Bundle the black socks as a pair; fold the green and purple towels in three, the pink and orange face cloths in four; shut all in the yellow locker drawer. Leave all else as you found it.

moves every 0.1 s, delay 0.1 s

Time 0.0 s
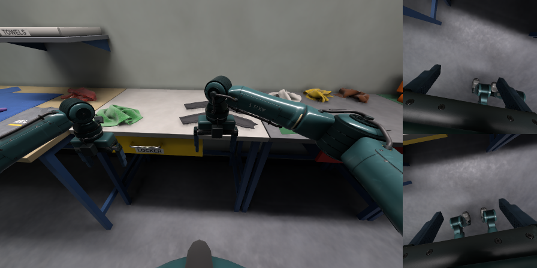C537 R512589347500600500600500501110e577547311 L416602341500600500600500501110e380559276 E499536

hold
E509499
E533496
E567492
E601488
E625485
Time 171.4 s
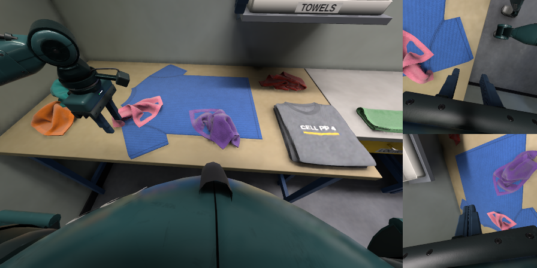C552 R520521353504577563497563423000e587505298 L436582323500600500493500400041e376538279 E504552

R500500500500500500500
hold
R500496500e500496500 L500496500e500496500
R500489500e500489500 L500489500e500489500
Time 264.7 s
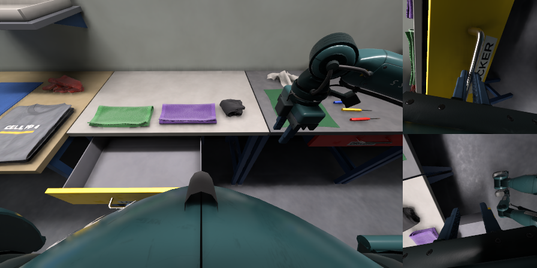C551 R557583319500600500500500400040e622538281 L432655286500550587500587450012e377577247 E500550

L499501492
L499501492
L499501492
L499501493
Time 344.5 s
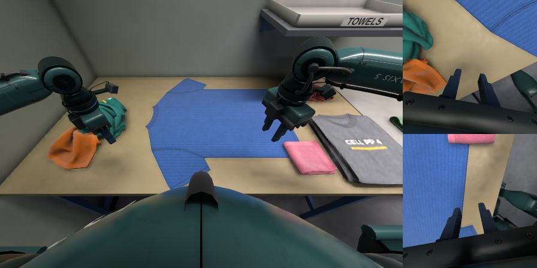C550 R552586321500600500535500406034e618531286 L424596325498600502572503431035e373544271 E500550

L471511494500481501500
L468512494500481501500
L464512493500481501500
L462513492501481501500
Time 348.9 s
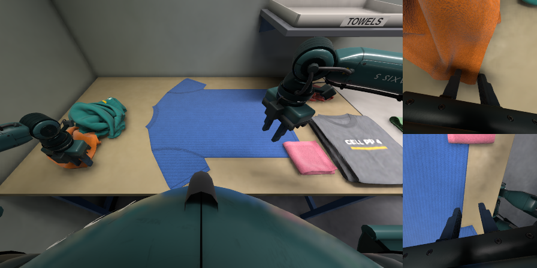C550 R552586321500600500535500406034e618531286 L387628319492600501600508500033e368546253 E500550

hold
hold
L500503500499500499495
hold
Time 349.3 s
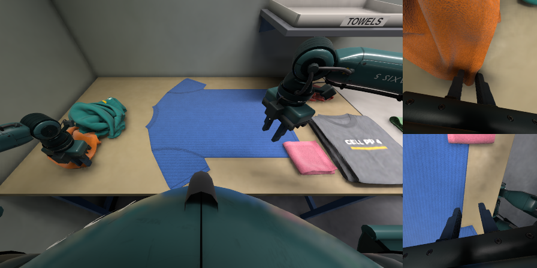C550 R552586321500600500535500406034e618531286 L387628319492600501600508500024e367546253 E500550

L501503500500500499497
hold
hold
L501503499499500500491
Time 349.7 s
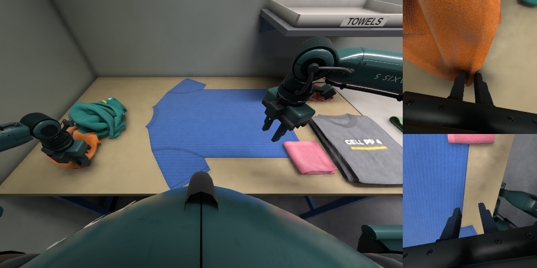C550 R552586321500600500535500406034e618531286 L387628319492600501600508500019e368546253 E500550

L501503499499500500491
L501503499500500499495
L501503499500500499495
hold
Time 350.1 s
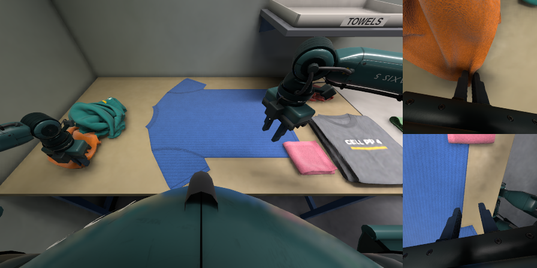C550 R552586321500600500535500406034e618531286 L387628319492600501600508500008e368546253 E500550

hold
hold
hold
L509491496499504499490
L519482492499508499500
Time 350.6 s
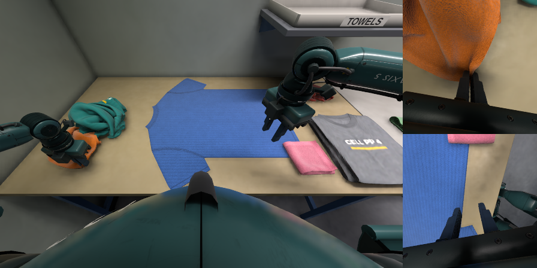C550 R552586321500600500535500406034e618531286 L387628319492600501600508500004e368546253 E500550

L523475491500510499500
L522474491500509499500
L522472495500510500500
L522474498499511500500
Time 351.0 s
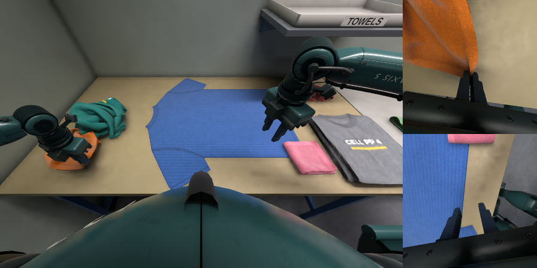C550 R552586321500600500535500406034e618531286 L397618315494600501599507487004e367544250 E500550

L521473501500511501500
L521473502501512502500
L521472503501513502500
L521472503501514502500
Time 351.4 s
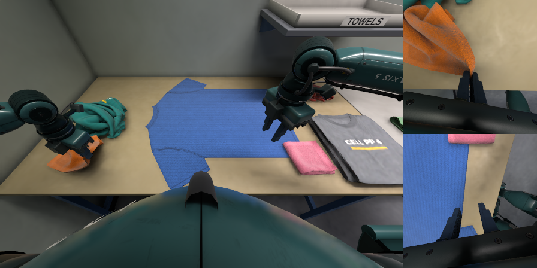C550 R552586321501600500535500406034e618531286 L406606316492600503595509471004e367543252 E500550

L521472503501513502500
L521473503501513503500
L522473503501513503500
L521473504501513502500
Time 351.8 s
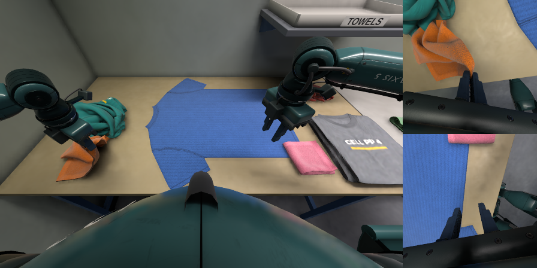C550 R552586321501600500535500406034e618531286 L414595317489599507588513453004e369543257 E500550

L521472504501513502500
L521472504501513502500e507493521
L521473504502513503500
L521474505503512503500
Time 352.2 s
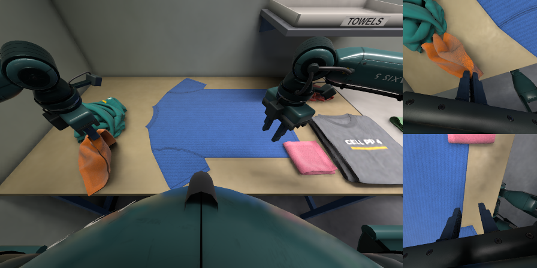C550 R552585321501600500535500406034e618531286 L423583319488599511577516438004e371542266 E500550

L521473506503512502500
L521473508504512502500
L521472510504511503500e513486521
L520473511505511503500e513477519
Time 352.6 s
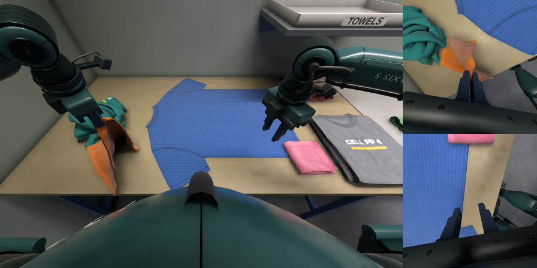C550 R552585321501600500535500406034e618531286 L432571321487597518565522427004e375539275 E500550

L520473512505512503500e511473515
L520473512504512502500e513473514
L521473513504512502500e514476514
L521473514505512503500e514475512
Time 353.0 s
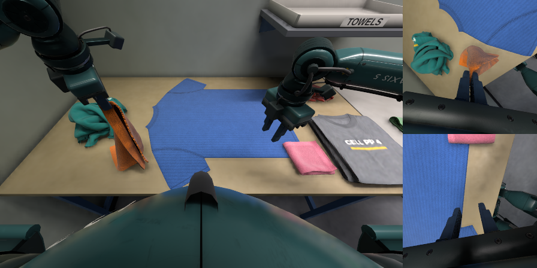C550 R552586321501600500535500406034e618531286 L440560326486596526551529419004e381529282 E500550

L521474513505512503500e515478512
L521474513505511502500e516477510
L522475513504512502500e517476509
L523474513505512503500e518477509
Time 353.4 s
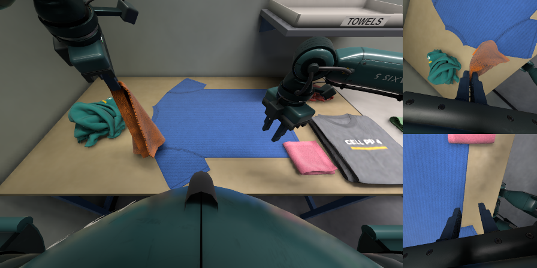C550 R552586321501600500535500406034e618531286 L449549332488593534536536414004e387519287 E500550

L524475512505512503500
L525477512506511502500
L526477511507511501500
L527478511507511501500
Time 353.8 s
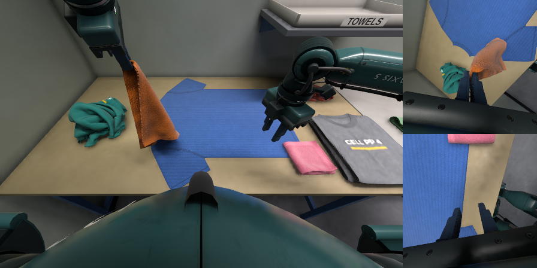C550 R552586321501600500535500406034e618531286 L459539337491590543521544412004e394512291 E500550

L527478511507511501500
L528478510508511501500
L529479510508511501500
L528481509507510500500
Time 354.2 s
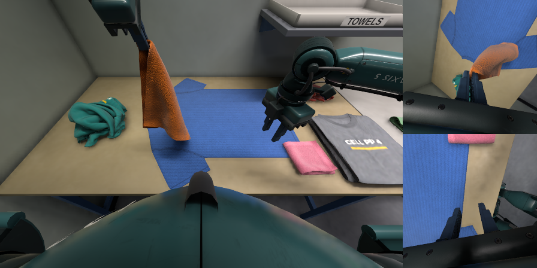C550 R552586321501600500535500406034e618531286 L471530341497585553506553415004e402507295 E500550

L518488506504507500500
L507495502
hold
L499500500501500500500
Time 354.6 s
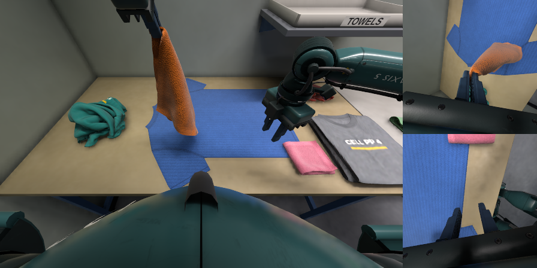C550 R552586321501600500535500406034e618531286 L477526344501582557500557418004e407505297 E500550

hold
hold
hold
hold
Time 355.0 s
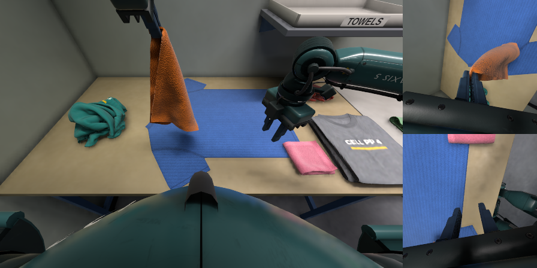C550 R552586321500600500535500406034e618531286 L477526344501582557500557418004e406505297 E500550

hold
hold
hold
hold
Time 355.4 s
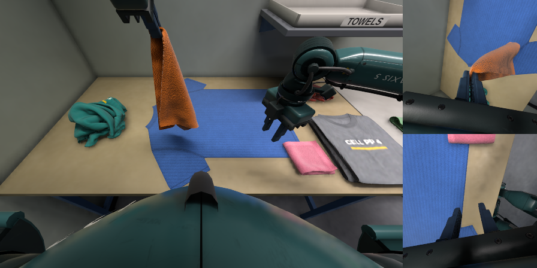C550 R552586321500600500535500406034e618531286 L477526344501582557500557418004e406505297 E500550

hold
hold
hold
hold
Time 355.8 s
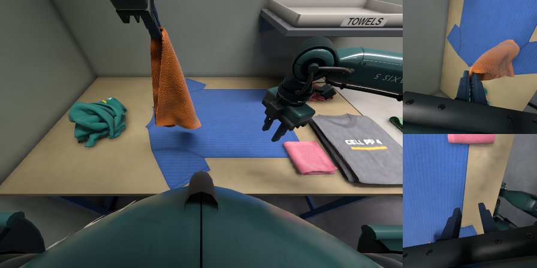C550 R552586321500600500535500406034e618531286 L477526344501582557500557418004e406505297 E500550

hold
hold
hold
hold
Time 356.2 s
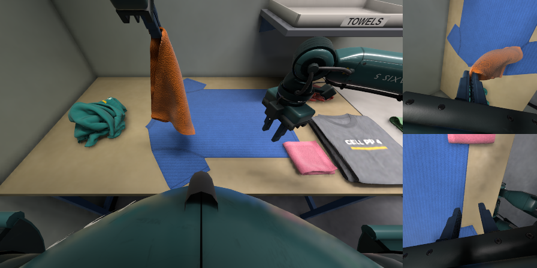C550 R552586321500600500535500406034e618531286 L477526344501582557500557418004e406505297 E500550

hold
hold
hold
hold
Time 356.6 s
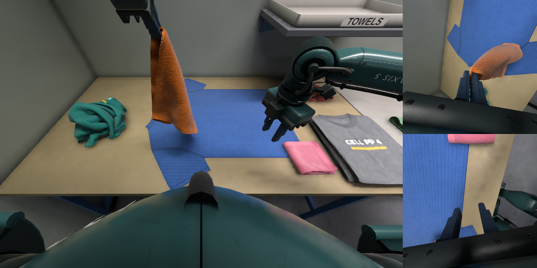C550 R552586321500600500535500406034e618531286 L477526344501582557500557418004e406505297 E500550

hold
hold
hold
hold
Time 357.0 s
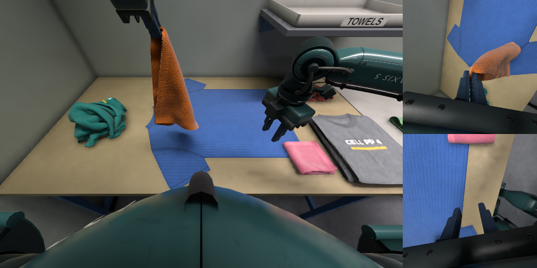C550 R552586321500600500535500406034e618531286 L477526344501582557500557418004e406505297 E500550

hold
hold
hold
hold
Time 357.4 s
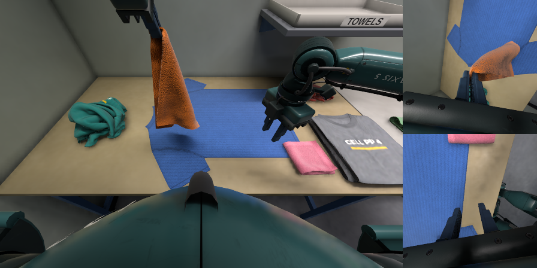C550 R552586321500600500535500406034e618531286 L477526344501582557500557418004e406505297 E500550

hold
hold
hold
hold
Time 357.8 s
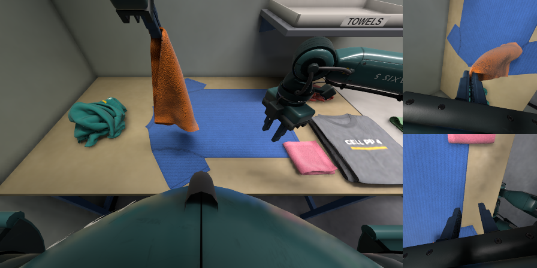C550 R552586321500600500535500406034e618531286 L477526344501582557500557418004e406505297 E500550

hold
hold
hold
R500499500
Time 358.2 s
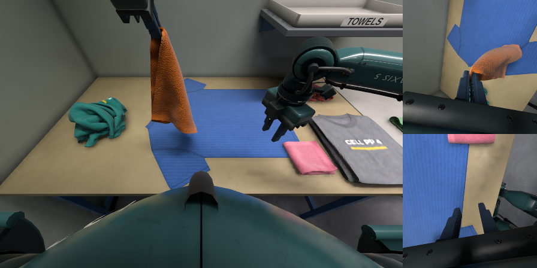C550 R552586321500600500535500406034e618531286 L477526344501582557500557418004e406505297 E500550

R500495500e500496500 L501496500e501492498
R500489500e500488500 L500488500e501485498
R500481500e500482500 L500480500e501480499
R500475500e500478500 L500475500e501478500
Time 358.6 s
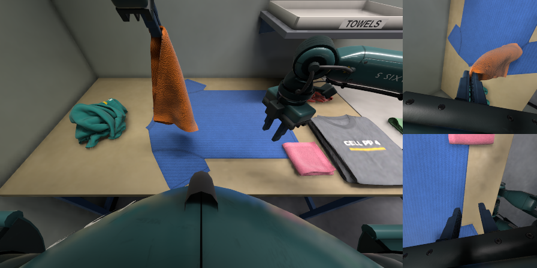C550 R552585321500600500535500406034e618531286 L477525344501582557500557418004e406505296 E500550

R500475500e500477500 L500475500e502477500
R500478500e500479500 L500478500e501479500
R500480500e500480500 L500480500e500480500
R500480500e500480500 L500480500e500479500
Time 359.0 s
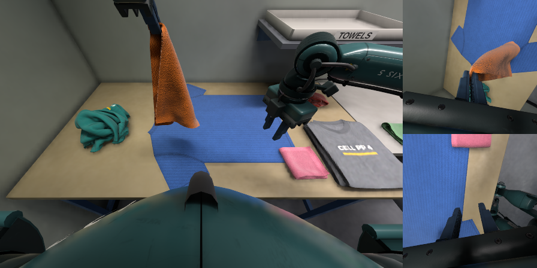C550 R552584321500600500535500406034e618531286 L477524344501582557500557418004e407505296 E500550

R500479500e500479500 L500478500e500478500
R500479500e500479500 L500479500e500479500
R500479500e500479500 L500479500e500479500
R500480500e500479500 L500480500e500479500
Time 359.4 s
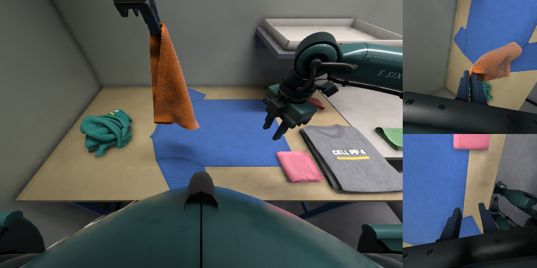C550 R552584321500600500535500406034e618531286 L477524344501582557500557418004e407505296 E500550

R500482500e500480500 L500482500e500480501
R500487500e500482500 L500487500e499483501
R500494500
hold
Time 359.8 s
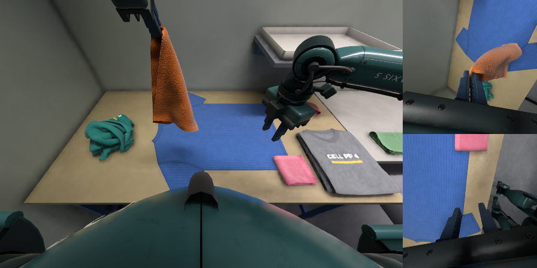C550 R552586321501600500535500406034e618531286 L477526344501582557500557418004e407505297 E500550

L500500500
hold
hold
R500499500
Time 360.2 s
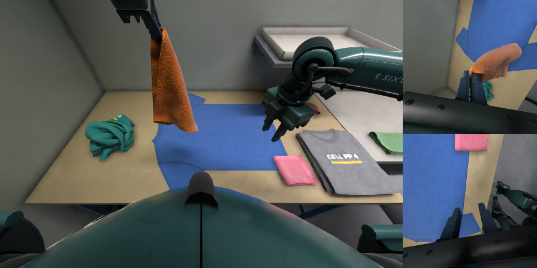C550 R552586321501600500535500406034e618531286 L477526344501582557500557418004e406504297 E500550

hold
hold
hold
hold
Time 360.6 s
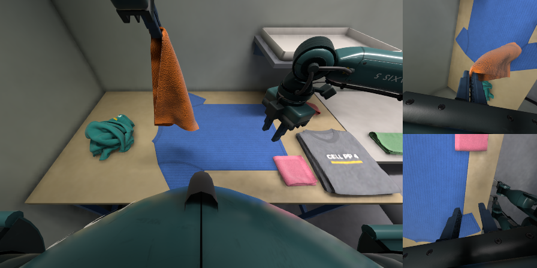C550 R552586321500600500535500406034e618531286 L477526343501582557500557418004e406504297 E500550

hold
hold
hold
hold
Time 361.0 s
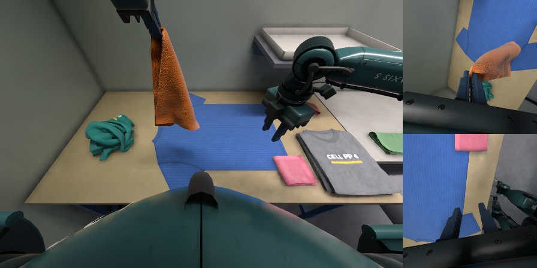C550 R552586321500600500535500406034e618531286 L477526343501582557500557418004e406504297 E500550

hold
hold
hold
hold
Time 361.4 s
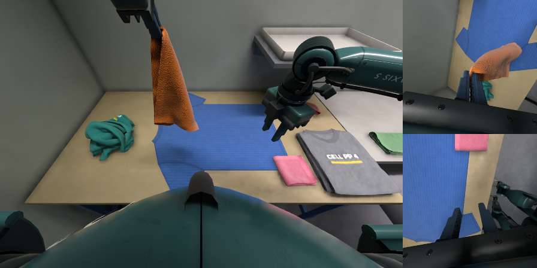C550 R552586321500600500535500406034e618531286 L477526343501582557500557418004e406504297 E500550

hold
hold
hold
hold
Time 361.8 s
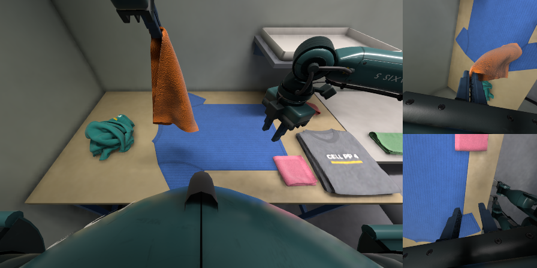C550 R552586321500600500535500406034e618531286 L477526343501582557500557418004e406504297 E500550

hold
hold
hold
hold
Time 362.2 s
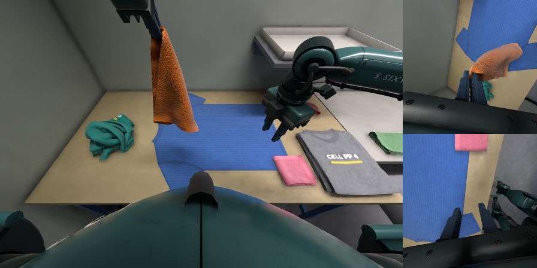C550 R552585321500600500535500406034e618531286 L477526343501582557500557418004e406504297 E500550

hold
hold
hold
hold
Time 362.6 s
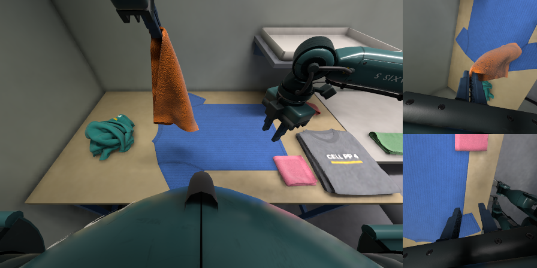C550 R552585321500600500535500406034e618531286 L477526344501582557500557418004e406504297 E500550

hold
hold
hold
hold
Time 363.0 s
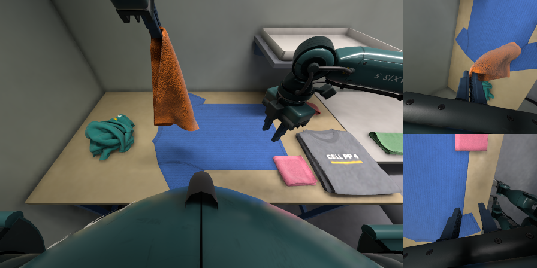C550 R552585321500600500535500406034e618531286 L477526343501582557500557418004e406504297 E500550

hold
hold
L499506500495499502500
L498513501489499504500
L497517501486498505500
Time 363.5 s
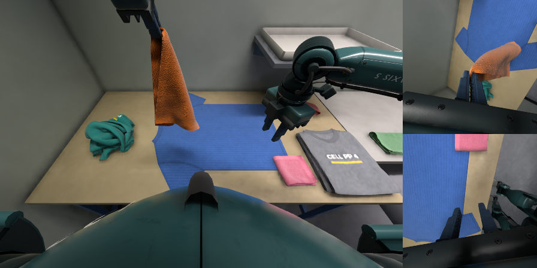C550 R552585321501600500535500406034e618531286 L477527343500583555500555417004e407504297 E500550

L497517501487498505500
L497516500487499505500e510497504
L498516499486499505500e510493502
L498515500486498504500e511491501
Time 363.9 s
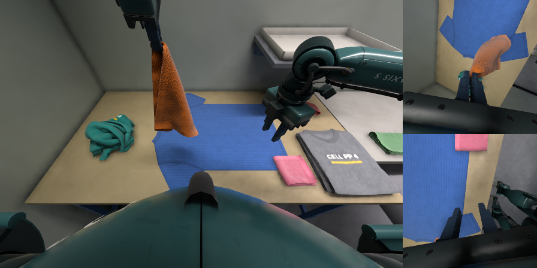C550 R552585321501600500535500406034e618531286 L475534344493592538499538408004e411505300 E500550

L497516500486498504500e512493502
L497515500486498504500e512497503
L497515500486498504500e514498505
L498515500486498505500e515497504
